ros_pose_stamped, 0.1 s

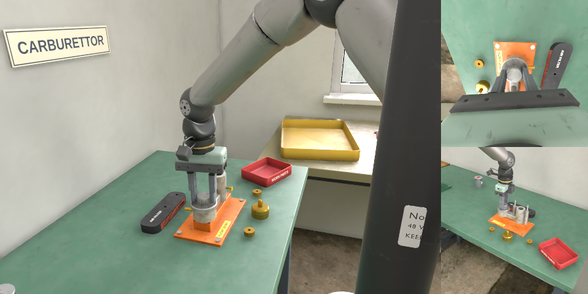R 313 490 95, 0 0 -100, -12 99 0, 34. Camera -312 202 482, 87 33 -36, 35 -94 -3
pose: {position: {x: 0.3127, y: 0.4896, z: 0.0948}, orientation: {x: 0.060, y: -0.998, z: 0.001, w: 0.000}}
gripper: {position: 0.0344}

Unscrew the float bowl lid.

pose: {position: {x: 0.3135, y: 0.4901, z: 0.0948}, orientation: {x: 0.279, y: -0.960, z: 0.001, w: 0.000}}
gripper: {position: 0.0003}
